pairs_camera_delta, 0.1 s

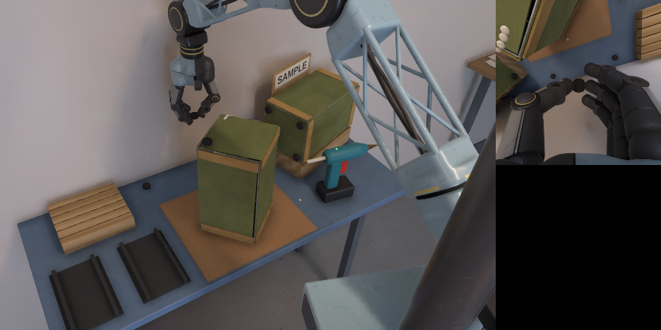R -150 -151 1255, -4 75 66, -98 9 -17, 18, tips 0 -20 175, 30 17 177, 0 21 178, -30 18 177. Base. Camera 986, 3 -76 -65

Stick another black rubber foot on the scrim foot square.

position x=+31 y=-36 z=-58 rotation rx=-0.3 ry=-0.5 rz=-1.0 grip=-15 thumb thumb_x=+0 thumb_y=+5 thumb_z=-2 index index_x=+0 index_y=+0 index_z=+0 middle middle_x=+0 middle_y=-4 middle_z=-2 ring ring_x=+0 ring_y=-1 ring_z=+0 | base forward=+0 left=+0 turn_left=+0.0
